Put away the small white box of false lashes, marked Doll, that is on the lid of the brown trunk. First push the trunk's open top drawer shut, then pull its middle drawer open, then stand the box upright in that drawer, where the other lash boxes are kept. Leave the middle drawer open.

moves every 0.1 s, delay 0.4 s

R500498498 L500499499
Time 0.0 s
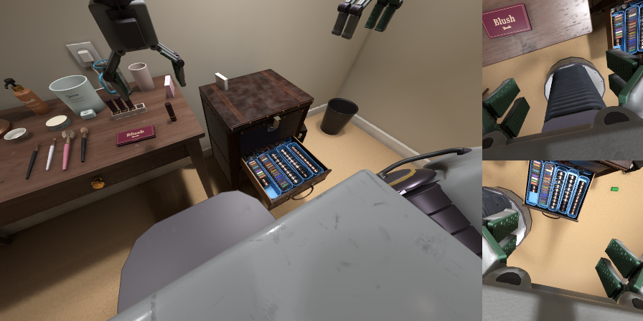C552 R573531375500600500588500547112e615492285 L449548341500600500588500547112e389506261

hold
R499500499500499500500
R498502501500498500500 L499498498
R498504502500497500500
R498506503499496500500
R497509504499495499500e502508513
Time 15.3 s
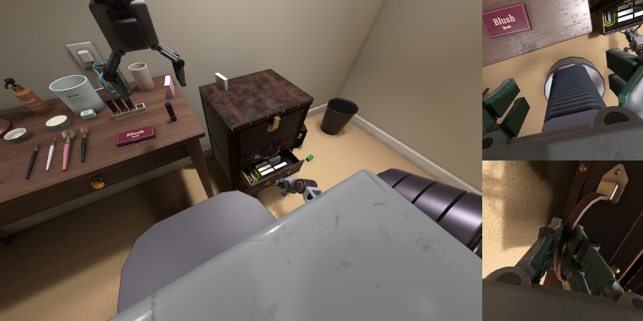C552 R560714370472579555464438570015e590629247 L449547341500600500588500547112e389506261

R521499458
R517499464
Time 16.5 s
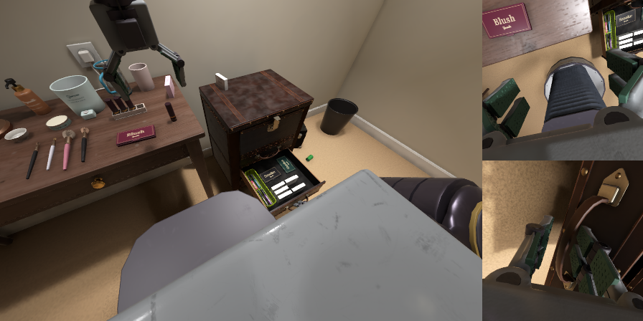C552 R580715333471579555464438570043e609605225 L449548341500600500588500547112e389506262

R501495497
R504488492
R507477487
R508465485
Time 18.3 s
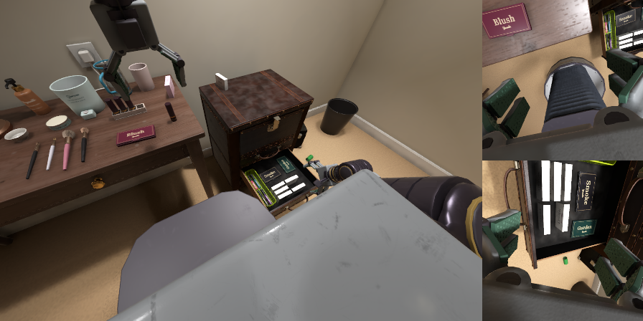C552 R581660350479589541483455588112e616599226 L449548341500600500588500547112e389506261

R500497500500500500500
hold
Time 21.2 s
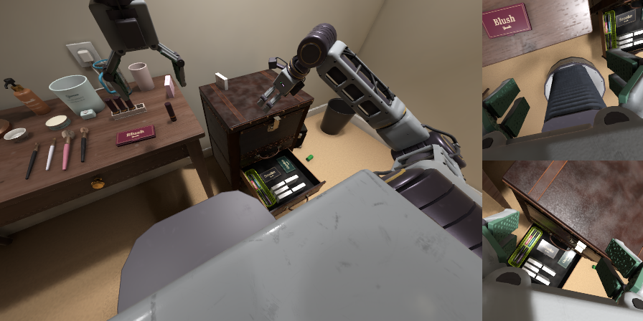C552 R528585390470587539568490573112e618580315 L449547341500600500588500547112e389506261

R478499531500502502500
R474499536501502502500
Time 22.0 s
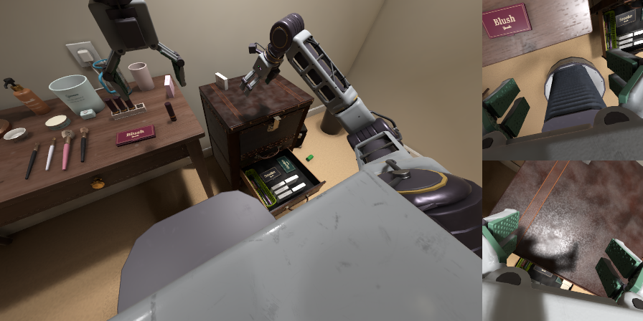C553 R511584415468586540573495568112e595584334 L449547341500600500588500547112e389506261

R477499533501503502500
R482499524501502502500
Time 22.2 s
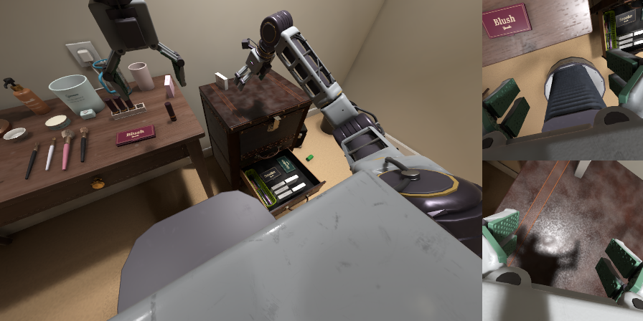C553 R505584425468586540575497566112e585584339 L449547341500600500588500547112e389506261

R487498516
R494499507
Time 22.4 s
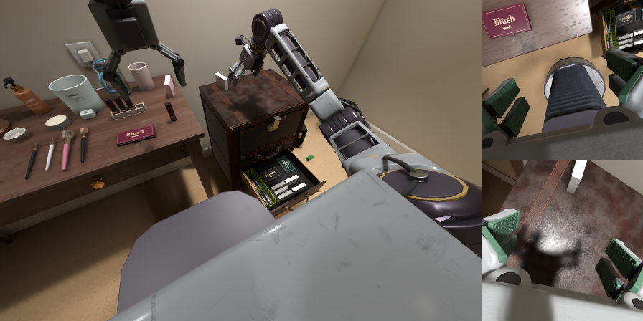C553 R499584434468586540576498564112e575582343 L449547341500600500588500547112e389506260

R497500501501501500500
R499499499
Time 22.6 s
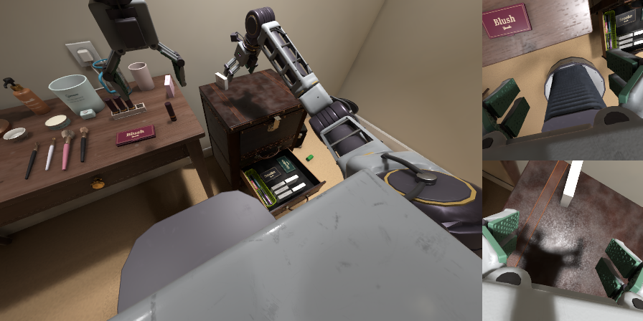C553 R494584442468586540578500563112e567579346 L449547341500600500588500547112e389506260

hold
R499498499501500500460
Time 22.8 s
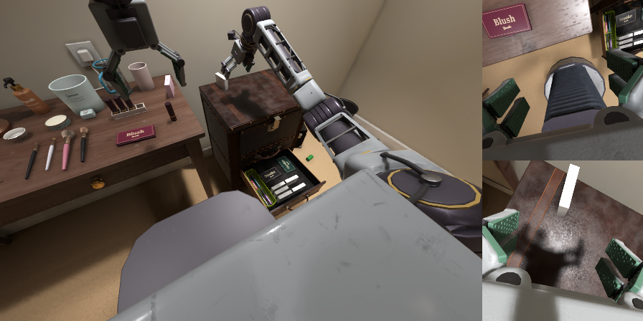C553 R492584446467585541578501562112e563577347 L449547340500600500588500547112e390506260

R495501504501500501460
R489504510502499501460
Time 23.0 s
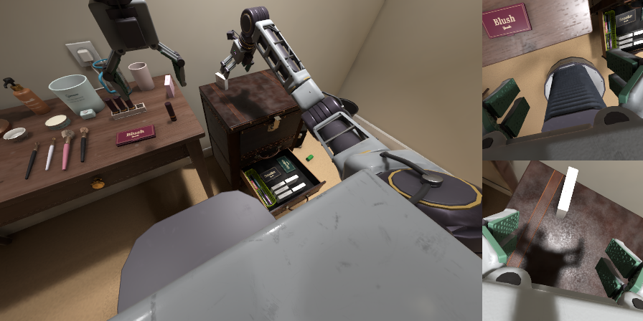C553 R491584447467585541579500562112e562577347 L449547340500600500588500547112e389506260

R482507517502499501460
R477508521503500502469
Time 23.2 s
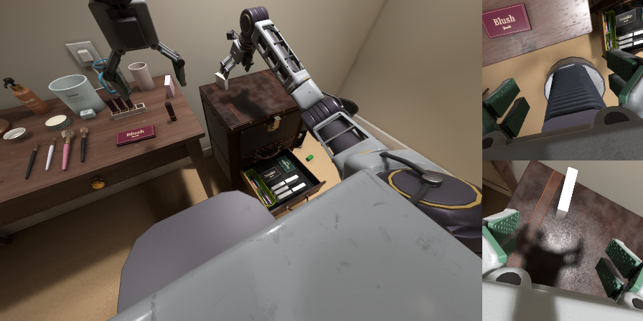C553 R491584447468585542579500561112e562577347 L449547340500600500588500547112e389506260

R478510521503500502500
R481510518503500502500
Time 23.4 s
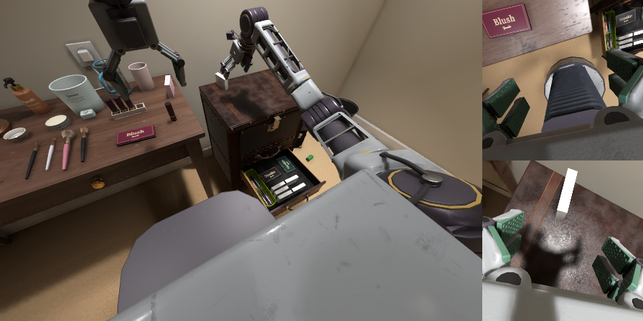C553 R490584448467584542579500561096e562577348 L449547341500600500588500547112e389506261

R485510514
R489510510502500501500
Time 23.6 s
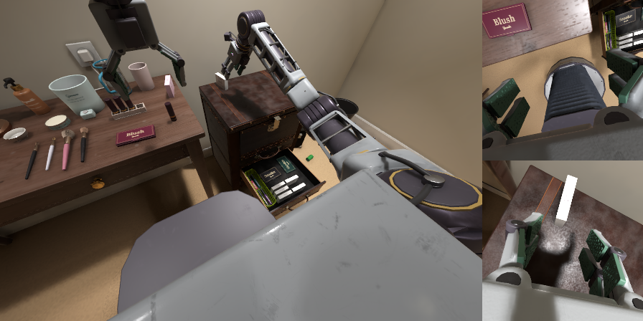C553 R487586452466584543578500562057e557576348 L449547341500600500588500547112e389506260

R491510508
R492512507
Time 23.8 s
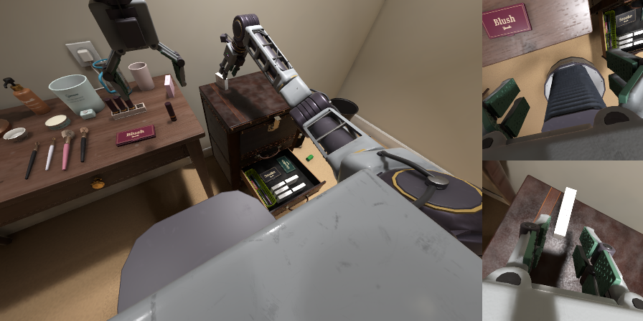C553 R482589457465583544578500562045e552574349 L449547341500600500588500547112e390506260

R493511506501501500500
R495509504501501500465
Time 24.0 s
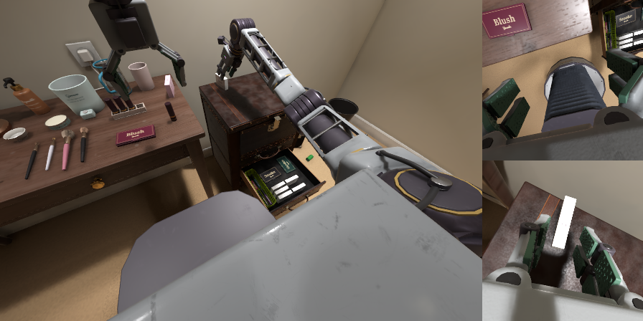C553 R479592460464582545578500562045e547572349 L449547340500600500588500547112e390506260

R497505501501500500500
R499502500
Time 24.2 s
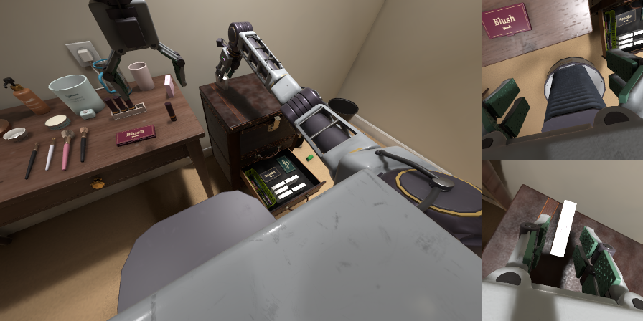C553 R477594462463581546578500562045e544571349 L449547340500600500588500547112e390505260

hold
hold
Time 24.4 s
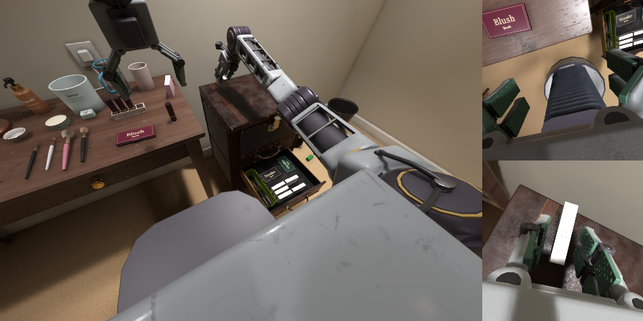C553 R475597464463581546578500562045e541570349 L449547340500600500588500547112e390505260

hold
R500497498
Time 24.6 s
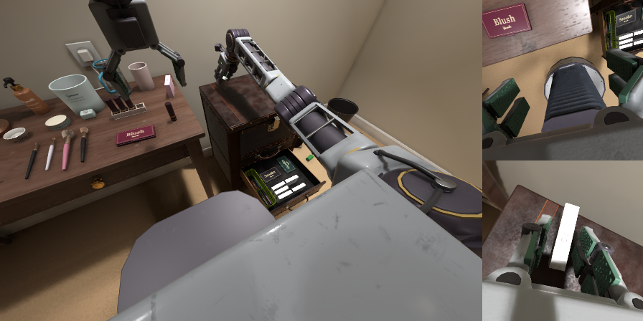C553 R474599465463581546578500562035e540569349 L449547340500600500588500547112e390505260

R500492498
R501485497
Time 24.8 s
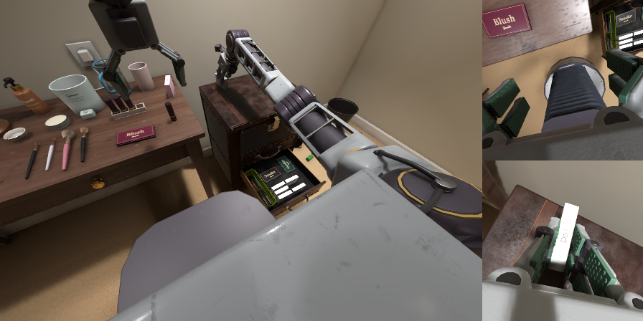C553 R474599465463581546578500562019e540569349 L449547340500600500588500547112e390505260

R503479494
R506476490
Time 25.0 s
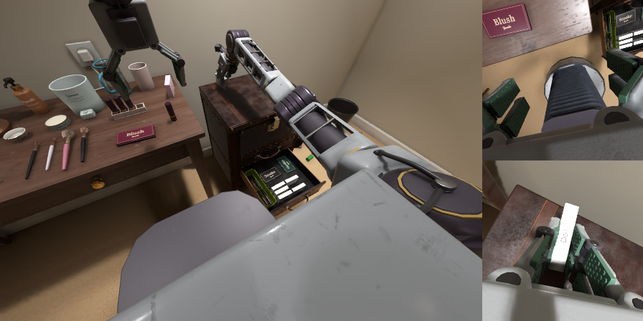C553 R474599465463581547578500562019e540569349 L449547340500600500588500547112e390505260

R509478488
R510483487
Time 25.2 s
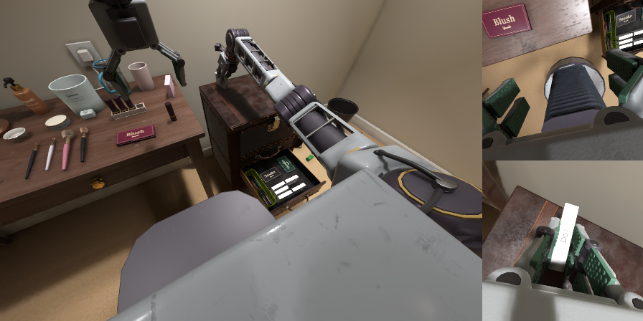C553 R474598465463581546578500562019e540569349 L449547340500600500588500547112e390505260

R507490491
hold
